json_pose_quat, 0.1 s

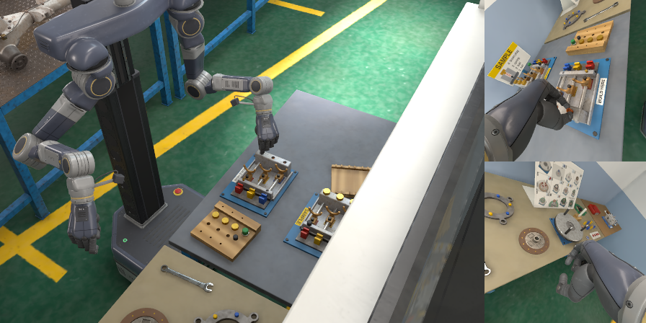R 356 -521 221, 0 0 -100, 67 -75 0, 10, tips 18 29 106, 18 65 108, 6 43 74, -10 40 66, -21 39 59. L 434 172 90, -2 -2 -100, -74 67 0, 1, tips 15 -34 124, 16 -56 126, 6 -45 64, -10 -42 58, -22 -42 52. Base. Camera 1179 -912 1358, -43 56 -71, 80 60 -2
{"right": {"position": [0.356, -0.521, 0.221], "rotation": [0.001, -0.934, -0.356, -0.002], "gripper": 0.010, "thumb": [0.018, 0.029, 0.106], "index": [0.018, 0.065, 0.108], "middle": [0.006, 0.043, 0.074], "ring": [-0.010, 0.040, 0.066], "little": [-0.021, 0.039, 0.059]}, "left": {"position": [0.434, 0.172, 0.090], "rotation": [0.013, 0.406, -0.914, 0.006], "gripper": 0.001, "thumb": [0.015, -0.034, 0.124], "index": [0.016, -0.056, 0.126], "middle": [0.006, -0.045, 0.064], "ring": [-0.010, -0.042, 0.058], "little": [-0.022, -0.042, 0.052]}, "base": [0.000, 0.000, 0.000]}

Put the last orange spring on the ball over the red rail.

{"right": {"middle": [0.006, 0.043, 0.073]}, "left": {"position": [0.433, 0.172, 0.090], "gripper": 0.000, "thumb": [0.015, -0.035, 0.124], "little": [-0.021, -0.041, 0.052]}}
